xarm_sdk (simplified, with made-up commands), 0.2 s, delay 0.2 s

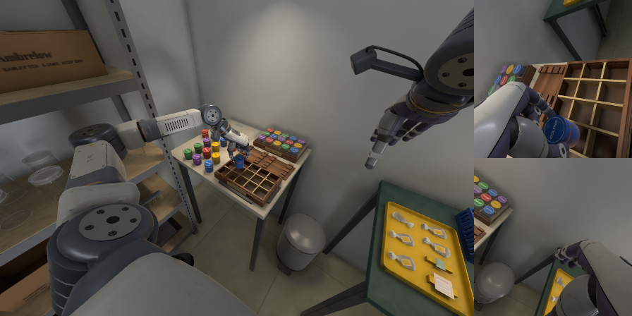R 519 -1 335, 0 0 -100, 100 0 0, 96, tips 15 -12 123, 21 106 124, 4 106 125, -13 107 122, -28 104 102. L 516 377 107, 0 -1 -100, -72 70 0, 22, tips 15 -22 125, 15 -73 125, 6 -45 63, -10 -43 56, -22 -42 51. Base. Camera 115 54 544, 58 49 -65, 64 -77 0
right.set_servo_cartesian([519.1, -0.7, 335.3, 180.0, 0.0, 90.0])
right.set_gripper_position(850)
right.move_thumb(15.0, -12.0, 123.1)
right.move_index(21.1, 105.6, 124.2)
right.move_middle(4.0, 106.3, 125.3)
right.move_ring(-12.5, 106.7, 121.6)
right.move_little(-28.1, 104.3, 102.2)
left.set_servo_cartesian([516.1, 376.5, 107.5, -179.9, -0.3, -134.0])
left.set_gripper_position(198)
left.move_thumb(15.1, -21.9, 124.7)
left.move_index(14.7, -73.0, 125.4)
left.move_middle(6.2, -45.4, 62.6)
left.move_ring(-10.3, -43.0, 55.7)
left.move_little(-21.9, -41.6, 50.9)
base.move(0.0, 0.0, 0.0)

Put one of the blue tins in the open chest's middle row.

right.set_servo_cartesian([519.0, -0.5, 335.4, 180.0, -0.1, 90.0])
left.set_servo_cartesian([515.8, 374.2, 70.6, -179.8, 0.4, -134.7])
left.set_gripper_position(60)
left.move_thumb(16.0, -33.2, 122.5)
left.move_index(16.0, -61.1, 123.3)
left.move_middle(6.2, -45.0, 63.0)
left.move_ring(-10.1, -42.4, 55.8)
left.move_little(-21.3, -41.1, 51.2)
